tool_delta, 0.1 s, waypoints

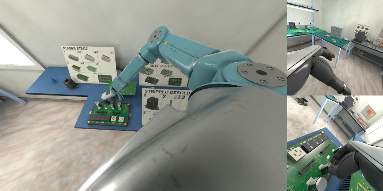R -229 591 332, 0 100 0, -100 0 -5, 13, tips 16 33 123, 21 60 124, 4 63 124. L -479 264 1, -60 64 47, 62 0 79, 96, tips 15 12 123, 21 -106 124, 4 -106 125. Base. Head -44 56. Camera 1449, 0 83 56, 100 0 0

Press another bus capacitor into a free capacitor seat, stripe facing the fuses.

R498500513500499499487t502517494i499490496m500497499 L500501501 B500500500 E502499
